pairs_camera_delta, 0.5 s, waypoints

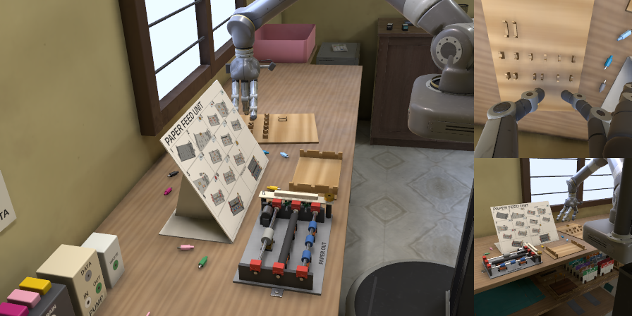R 35 -180 1590, 6 89 45, -9 45 -89, 30, tips 0 -28 176, 30 125 157, 0 26 178, -30 123 159. Base. Camera 686, -6 -88 -46

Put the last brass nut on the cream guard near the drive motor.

position x=-73 y=+8 z=+71 rotation rx=+0.8 ry=-0.1 rz=+0.2 thumb thumb_x=+0 thumb_y=+0 thumb_z=+0 index index_x=+0 index_y=-1 index_z=+0 middle middle_x=+0 middle_y=+1 middle_z=+0 ring ring_x=+0 ring_y=+1 ring_z=-1 | base forward=+0 left=+0 turn_left=+0.0
